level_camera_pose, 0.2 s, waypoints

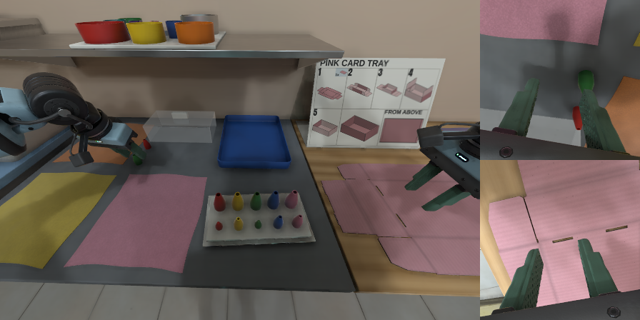R 375 280 185, -1 100 1, 2 -1 100, 38. L -315 317 353, 6 94 34, -99 1 16, 43. Base. Head 2 44. Camera 392, 0 70 72, 100 0 0
R594570296499600501502499600038 L421579338506594534401501516043 B500500500 E500500

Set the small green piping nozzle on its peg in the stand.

L416581341503594535400501505043
